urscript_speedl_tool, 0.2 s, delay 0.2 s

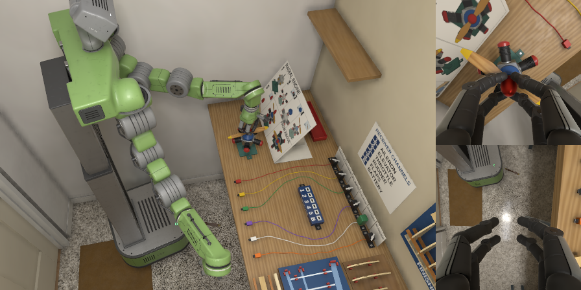R -23 1317 394, -6 97 25, 97 0 25, 30, tips 18 -23 146, 18 23 147, -18 23 147, -18 -23 147. L 132 1228 984, 0 100 0, -59 0 -81, 5, tips 19 11 146, 18 -10 145, -18 -8 145, -18 8 145. Base. Camera 2195, -1 81 59, 100 1 0

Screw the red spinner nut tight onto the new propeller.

speedl(in_tool([0.000, 0.000, 0.000, 0.00, 0.00, 0.00]), a=5) # right
rq_move(193) # right
set_thumb([0.000, 0.000, 0.000]) # right
set_index([0.000, 0.000, 0.000]) # right
set_middle([0.000, 0.000, 0.000]) # right
set_ring([0.000, 0.000, 0.000]) # right
speedl(in_tool([0.000, 0.000, 0.000, 0.00, 0.00, 0.00]), a=5) # left
rq_move(209) # left
set_thumb([0.002, -0.009, -0.001]) # left
set_index([0.000, 0.012, -0.004]) # left
set_middle([0.000, 0.016, -0.001]) # left
set_ring([0.000, -0.013, -0.003]) # left
set_base([0.000, 0.000, 0.00])
